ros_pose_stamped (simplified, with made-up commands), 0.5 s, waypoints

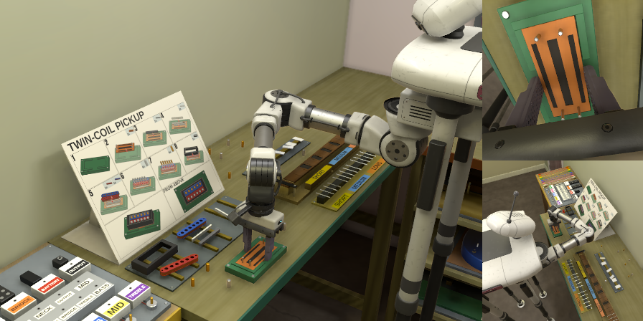R 448 377 30, 0 0 -100, 100 0 0, 49. Base. Camera -175 1440 910, 48 -75 -45, -83 -55 3
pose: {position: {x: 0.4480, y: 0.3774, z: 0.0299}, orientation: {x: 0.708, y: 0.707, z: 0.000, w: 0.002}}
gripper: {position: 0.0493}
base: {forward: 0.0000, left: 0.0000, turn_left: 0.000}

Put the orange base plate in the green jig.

pose: {position: {x: 0.4481, y: 0.3773, z: 0.0288}, orientation: {x: 0.707, y: 0.708, z: -0.001, w: 0.001}}
gripper: {position: 0.0643}
